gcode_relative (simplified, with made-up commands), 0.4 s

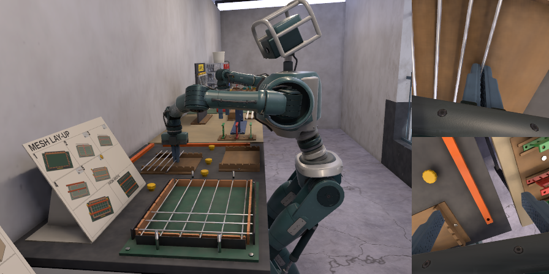R 329 -339 161, -1 -1 -100, -19 -98 1, 110. L 511 23 21, 0 0 -100, -100 0 0, 3. Base. Camera 146 1391 436, 16 -96 -22, -99 -15 -5

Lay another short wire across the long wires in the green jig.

T2 G91 G1 X-0.9 Y1.0 Z17.0 A0.0 B0.0 C0.0 S0.0
